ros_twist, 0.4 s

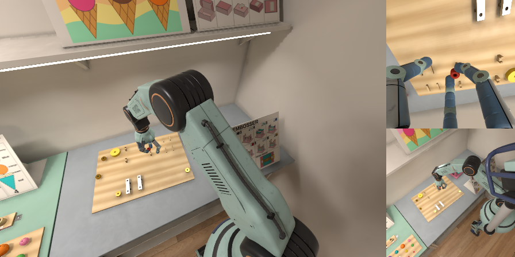R 544 203 129, 0 0 -100, 72 69 0, 36, tips 0 -45 147, 15 8 151, -15 7 151. Base. Camera 41 178 754, 63 -28 -72, -40 -91 0

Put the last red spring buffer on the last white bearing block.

twist: {linear: {x: 0.054, y: -0.244, z: 0.097}, angular: {x: -0.01, y: 0.01, z: -0.39}}
gripper: {position: 0.021}
thumb: {thumb_x: 0.000, thumb_y: 0.000, thumb_z: 0.000}
index: {index_x: 0.000, index_y: 0.000, index_z: 0.000}
middle: {middle_x: 0.000, middle_y: 0.000, middle_z: 0.000}
cmd_vel: {linear: {x: 0.000, y: 0.000}, angular: {z: 0.000}}
